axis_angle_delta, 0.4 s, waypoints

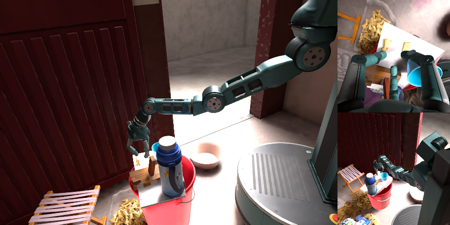R 698 133 381, -2 3 -100, -91 -42 0, 40, tips 0 -28 152, 24 14 152, -24 14 152. Camera 291 795 979, 32 -83 -46, -95 -31 -9

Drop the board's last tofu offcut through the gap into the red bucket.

position: -0.7 -3.0 -3.5; rotation: 0.00 0.24 -0.97 9.2; gripper: 4.0; thumb: 0.0 0.0 0.0; index: 0.0 0.0 0.0; middle: 0.0 0.0 0.0
